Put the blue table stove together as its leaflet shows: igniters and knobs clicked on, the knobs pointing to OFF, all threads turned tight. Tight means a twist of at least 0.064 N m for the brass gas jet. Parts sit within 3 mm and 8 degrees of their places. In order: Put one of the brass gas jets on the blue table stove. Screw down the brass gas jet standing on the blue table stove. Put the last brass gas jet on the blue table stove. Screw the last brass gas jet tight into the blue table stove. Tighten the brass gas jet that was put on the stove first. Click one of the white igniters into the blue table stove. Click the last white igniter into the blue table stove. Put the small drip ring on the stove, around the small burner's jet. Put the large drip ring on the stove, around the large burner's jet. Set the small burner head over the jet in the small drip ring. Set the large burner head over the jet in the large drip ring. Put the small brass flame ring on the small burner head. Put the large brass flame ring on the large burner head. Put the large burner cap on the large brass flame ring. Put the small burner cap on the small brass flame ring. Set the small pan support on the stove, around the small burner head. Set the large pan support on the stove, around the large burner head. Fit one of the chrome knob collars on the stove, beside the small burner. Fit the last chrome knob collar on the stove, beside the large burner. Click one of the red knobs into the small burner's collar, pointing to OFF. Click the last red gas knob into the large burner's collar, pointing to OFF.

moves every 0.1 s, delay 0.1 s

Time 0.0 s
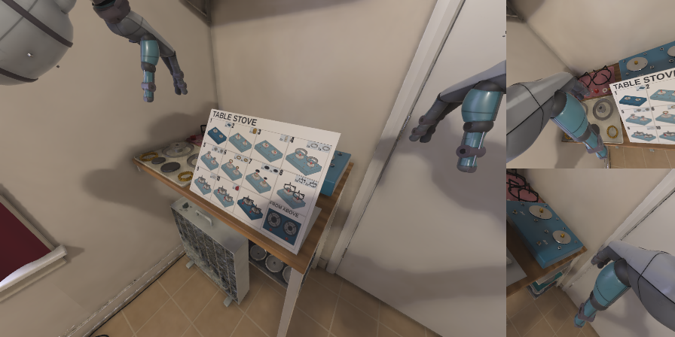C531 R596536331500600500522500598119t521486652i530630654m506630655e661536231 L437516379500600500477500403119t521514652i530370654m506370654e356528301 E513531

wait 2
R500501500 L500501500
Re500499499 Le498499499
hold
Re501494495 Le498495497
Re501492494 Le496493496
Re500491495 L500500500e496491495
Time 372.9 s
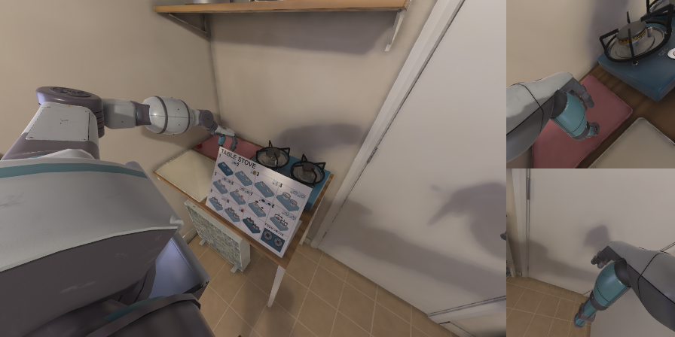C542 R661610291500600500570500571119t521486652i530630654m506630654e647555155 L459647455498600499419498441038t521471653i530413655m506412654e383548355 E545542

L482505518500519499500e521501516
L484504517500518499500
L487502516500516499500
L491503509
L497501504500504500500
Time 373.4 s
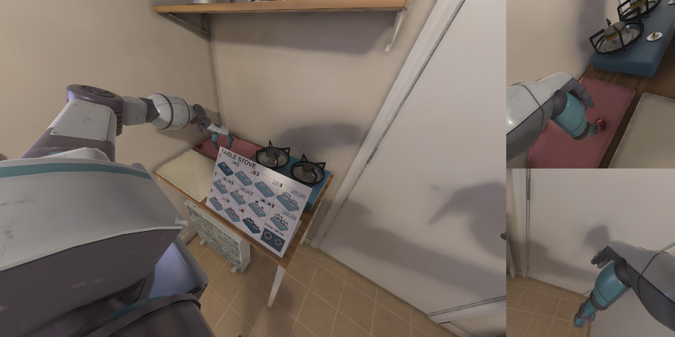C542 R661610291500600500570500571119t521486652i530630654m506630654e647555155 L452649463500600500406500465038t521471653i530413655m506412654e391549361 E545542

hold
hold
hold
L500509500
L500519500
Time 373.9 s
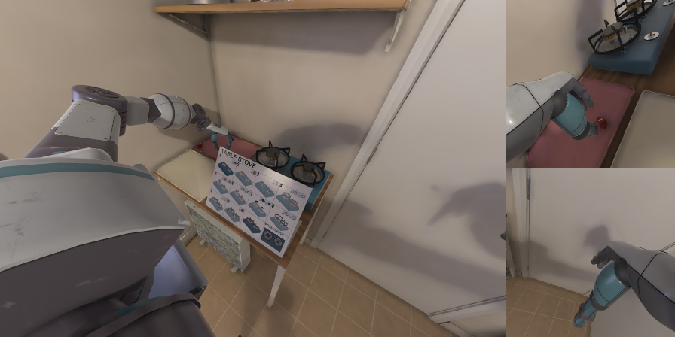C542 R661610291500600500570500571119t521486652i530630654m506630654e647555156 L452650464500600500406500466038t521471653i530413655m506412654e393550363 E545542

L500526500
L501527501
L501525500
L500523499
L500516500e504511501
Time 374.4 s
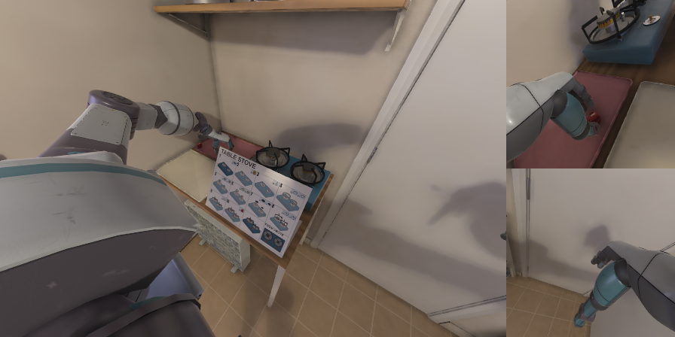C542 R661610291500600500570500571119t521486652i530630654m506630654e647555155 L452662463500600499406500466038t521471653i530413655m506412654e398554365 E545542

L501511500e502510500
hold
hold
L499500500
Lt500498500i500501500m500501500
Lt500494500i500505500m500505500
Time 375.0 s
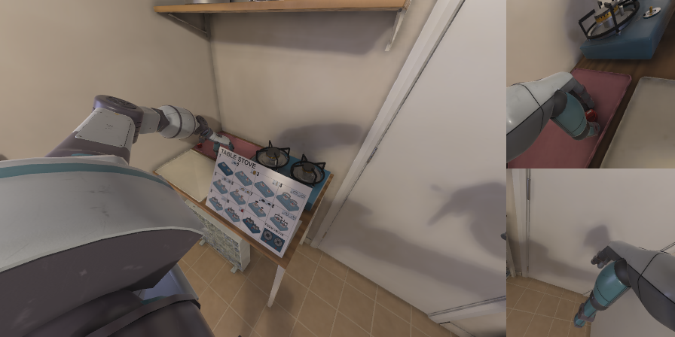C542 R661610291500600500570500571119t521486652i530630654m506630654e647555155 L452666463500600500406500466038t521471653i530413655m506412654e399557365 E545542

Lt500491500i500508500m500508500
Lt500495500i500510500m500510500
Lt500499500i500505500m500505500
Lt500494498i500502499m500500499
Lt502481495i500507497m500502498
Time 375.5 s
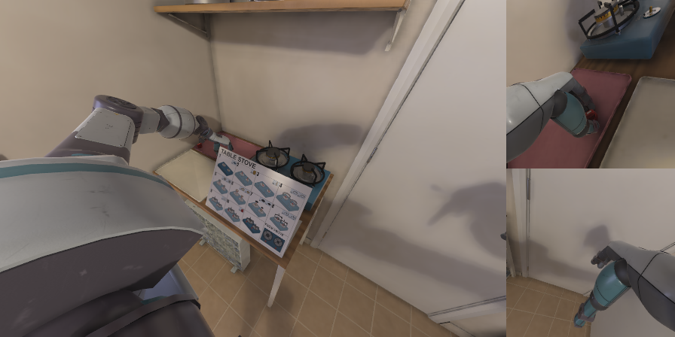C542 R661610291500600500570500571119t521486652i530630654m506630654e647555155 L452665463500600500406500466026t521467654i530421655m506420655e399557365 E545542

Lt503471491i500514495m501506497
Lt503472491i500517495m501509497
Lt502479494i499514496
Lt502482495i499512497m500508498
Li499512496m500508497
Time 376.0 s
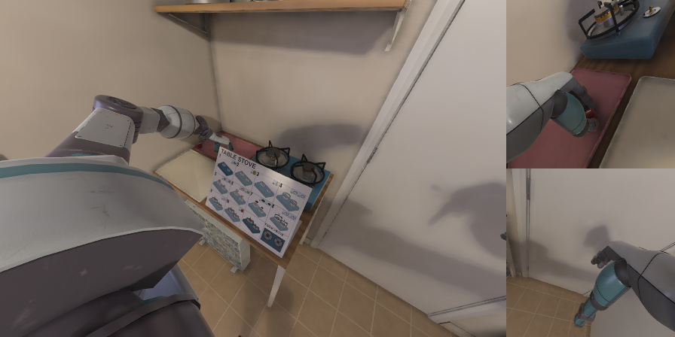C542 R661610291500600500570500571119t521486652i530630654m506630654e647555155 L452666463500600500406500466022t521462653i530421654m506418654e399557365 E545542

hold
hold
L501487497500496500500
L501474493500492500500
L502460484500488500500t502479493
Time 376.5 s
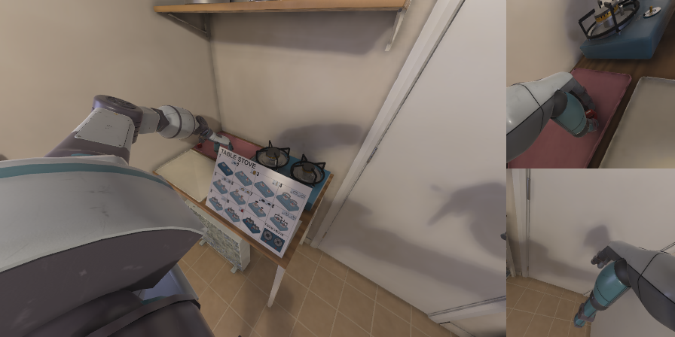C542 R661610291500600500570500571119t521486652i530630654m506630654e647555155 L452664463500600500407500464022t521463653i530421654m506419654e397556364 E545542

L503456476500485500500t503477492i500514495m500509497
L504454470500483500500t503474491i499516495m501510497
L504455468500482499500t503473490i499517494m501510496
L505457468500481499500
L507459470500481499500t503473491
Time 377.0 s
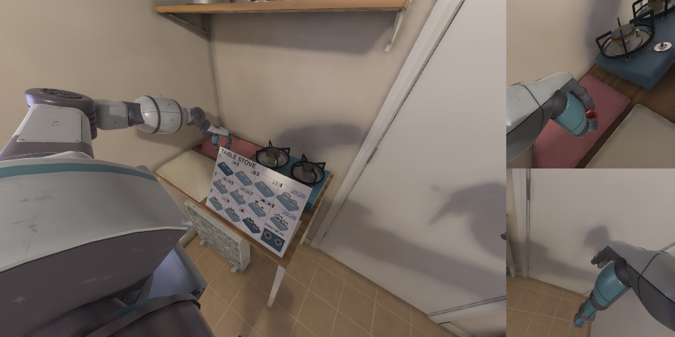C542 R661610291500600501570500571119t521486652i530630654m506630654e647555155 L454641450500600500421500439022t522462653i530421654m506419654e372546346 E545542

L513465469499481500500
L519471469499481500500
L527478470499481500500
L532484471500481500500e499502499
L536491473500481500500e505504506
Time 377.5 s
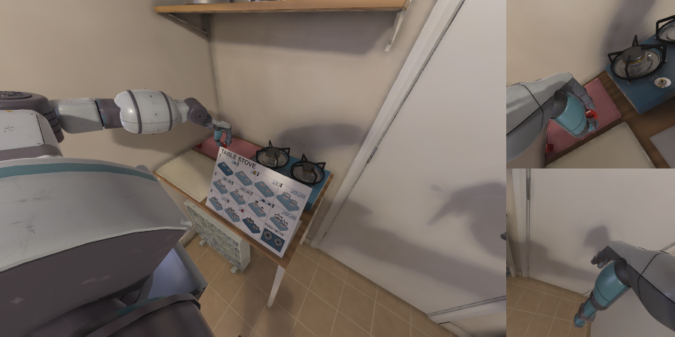C542 R661610291500600500570500571119t521486652i530630654m506630654e647555155 L463625434500600500446500416022t521462653i530421654m506419654e365544339 E545542

L538495475500481500500
L539499476499481500500
L540499477499481500500
L540500477500480500500
L540501477500480501500
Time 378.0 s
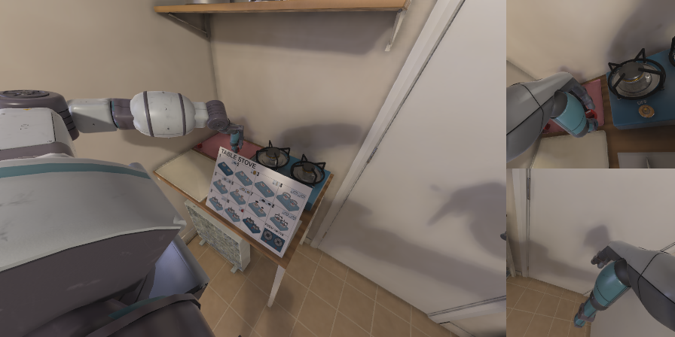C542 R661610291500600500570500571119t521486652i530630654m506630654e647555155 L482623422501600500476500403022t521462653i530421654m506419654e374545348 E545542

L540501477500481501500
L540501477499481501500
L540501476499481501500
L541501476499481501500e551501533
L542501476499481501500e555500532
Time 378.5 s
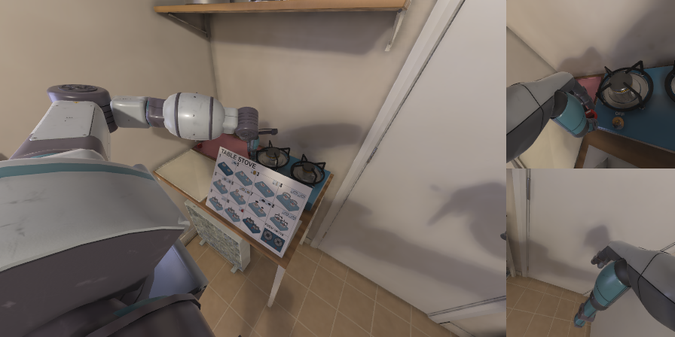C542 R661610291500600500570500571119t521486652i530630654m506630654e647555155 L501623410501600500510500401022t521462653i530421654m506419654e395547363 E545542

L543501475499481501500e559501530
L544501474499481501500e563503527
L544502473499481501500e566504524
L546502473499481501500e569506521
L547502472499481501500e571507518
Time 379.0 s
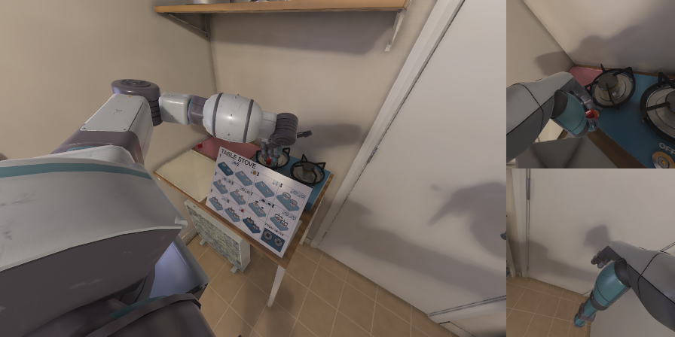C542 R661610291500600500570500571119t521486652i530630654m506630654e647555156 L521623399501600501540500408022t521462653i530421654m506419654e418548374 E545542

L549504471499481501500e572507514
L548507471499482501500e573497510
L542517475499484501500e568489505
L532526480499487501500e556496501
L519533488499492501500e536509499
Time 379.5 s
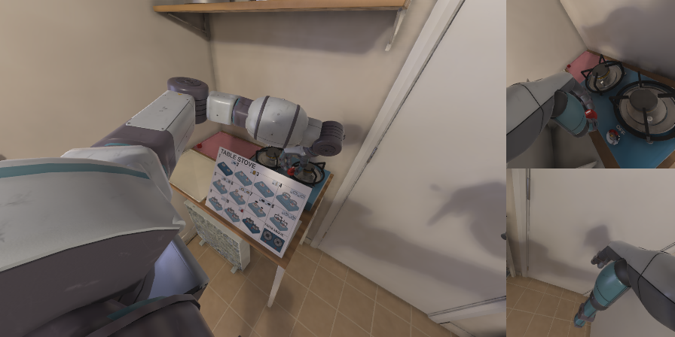C542 R661610291500600500570500571119t521486652i530630654m506630654e647555155 L545628384500600501568500427022t521462653i530421654m506419654e457547381 E545542

L509532494e519515499
L502525499e507512499
L499518500t504476492i500515495e502508499
L499510500t503482495i500511497m500508497
hold
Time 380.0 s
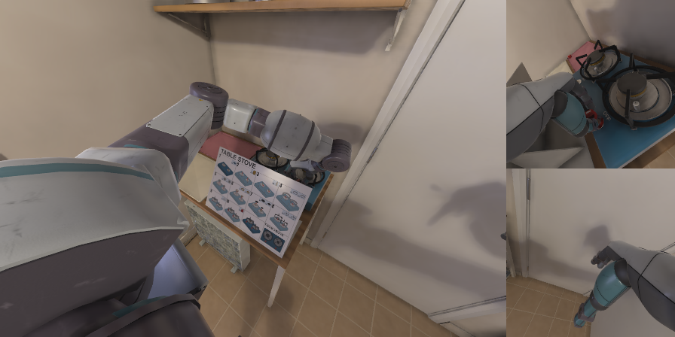C542 R661610291500600500570500571119t521486652i530630654m506630654e647555155 L549640382499600500572500430022t522462653i530421654m506419654e463552380 E545542

hold
hold
hold
L501501500499498501500
L502503500498494502500
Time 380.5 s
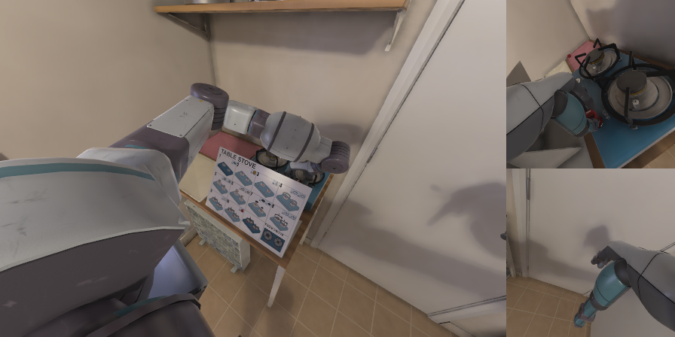C542 R661610291500600500570500571119t521486652i530630654m506630654e647555155 L549641382499600500572500431022t522463653i530421654m505419654e463553380 E545542

L503505499498492504500
L503505499498494503500
L502505500
L500504501
L499504500
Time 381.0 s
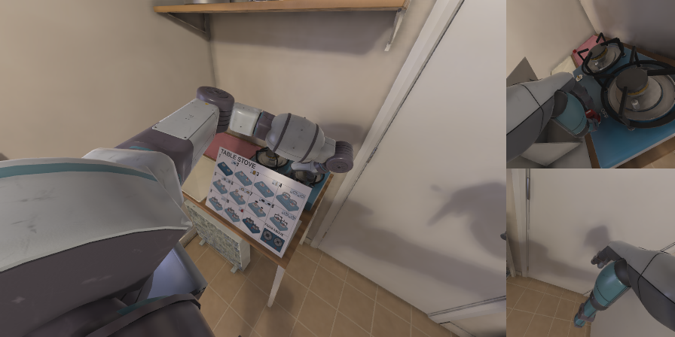C542 R661610291500600500570500571119t521486652i530630654m506630654e647555155 L549644382496600497577501437022t522463653i530421654m505419654e467555380 E545542

L499504500
L500505500
L500505500
L500505500
L500504500
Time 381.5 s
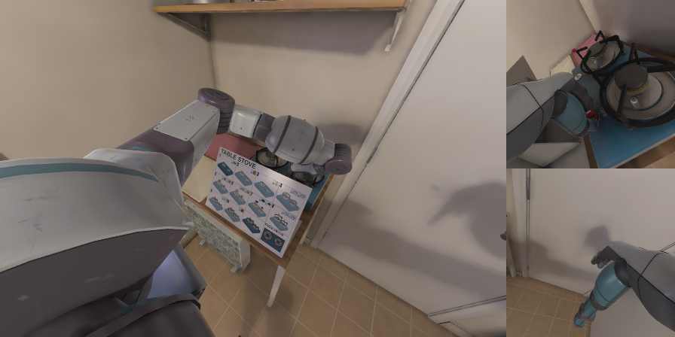C542 R661610291500600500570500571119t521486652i530630654m506630654e647555155 L549646382496600497577501437022t522463653i530421654m505419654e467556379 E545542

L500503500
L500503500
L500503500
L500504500
L500505500t502478493i499513496m501508497
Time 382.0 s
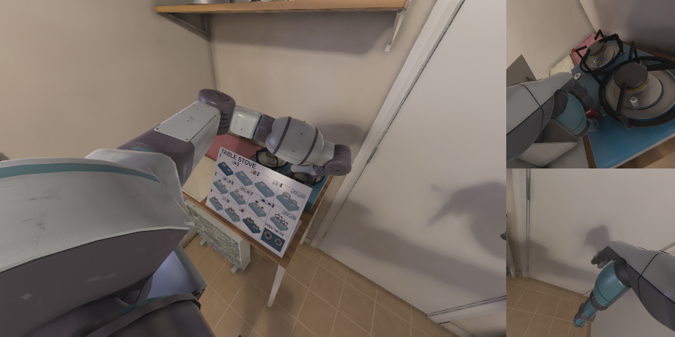C542 R661610291500600500570500571119t521486652i530630654m506630654e647555156 L550647382496600497577501437022t522463653i530421654m505419654e468557380 E545542

L500506500t502475492i499515495m501509497
L499506500t503473490i499517494m501510496
L500500501t503473491
L500500500
Lt502473491
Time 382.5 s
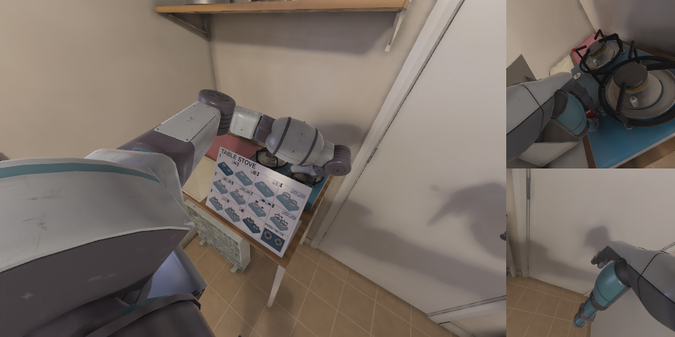C542 R661610291500600500570500571119t521486652i530630654m506630654e647555155 L550647382496600497577501437022t522463653i530422654m506420654e468557379 E545542

hold
R500500500 L500501500
hold
Lt502476492i500515496m500509497
Lt501489497i500507498m500504499
L499502500t500501500i499500500m501500500
Li499500500m500499500
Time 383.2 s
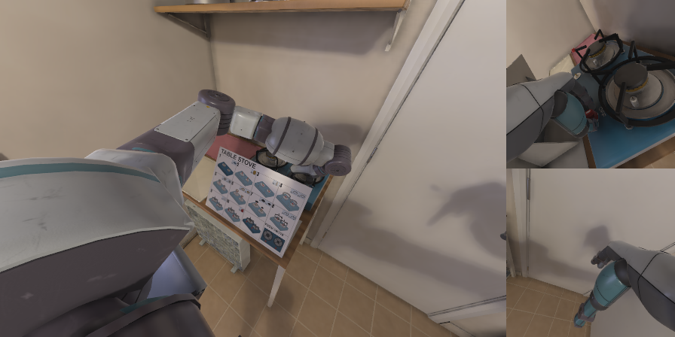C542 R661610291500600500570500571119t521486652i530630654m506630654e647555155 L550647382496600497577501437023t522463653i530421654m506419654e468557379 E545542

L500501500t500499500m500500499
L500495499t500499500
L500486499t500500499i500499500m500499500
L502476498t500503499i500495499m500495500e501480501
L504469497t499506500i501493500m500493501e507466501
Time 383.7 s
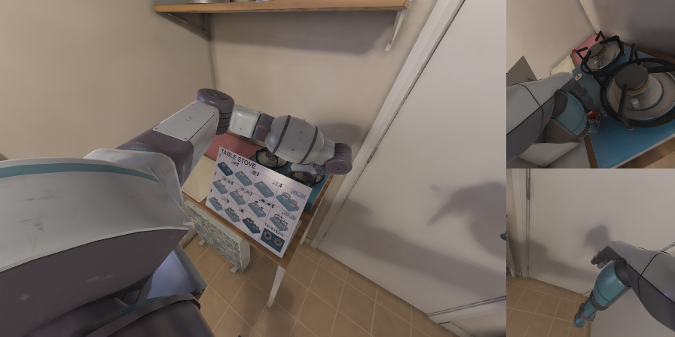C542 R661610291500600500570500571119t521486652i530630654m506630654e647555155 L549644382496600497577501437026t523465653i529420654m506418654e467556379 E545542

L507470495m500496500e512461500
L508477493e513467499
L506486495e510478499
hold
L500500500m500500501
